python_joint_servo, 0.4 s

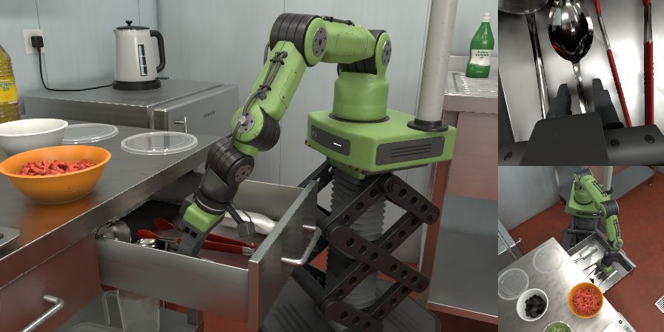R joints -32 77 -4 74 22 21 67, 515 146 663, 30 -30 -90, -71 -71 0, 32. Torso joints 150. Camera 700 902 1104, -37 -87 -32, -92 39 0
arm.servo_j([-0.556, 1.337, -0.065, 1.297, 0.391, 0.366, 1.165])
arm.gripper.move(0.032)
torso.move(0.150)

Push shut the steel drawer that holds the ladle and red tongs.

arm.servo_j([-0.556, 1.274, -0.063, 1.344, 0.394, 0.379, 1.155])
